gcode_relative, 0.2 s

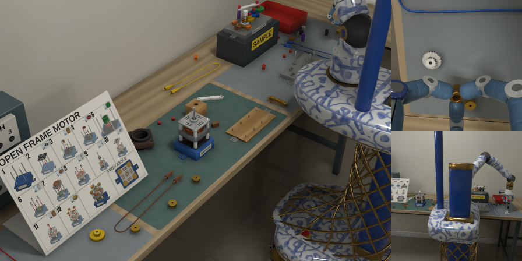R 311 -450 96, 1 -1 -100, 92 -40 2, 10, tips 0 -13 132, 11 6 131, -12 7 132. Base. Camera -580 1676 1257, 49 -62 -61, -79 -62 0

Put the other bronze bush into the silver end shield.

G91 G1 X10.4 Y45.7 Z9.8 A-0.1 B-0.1 C-0.6 S0.0
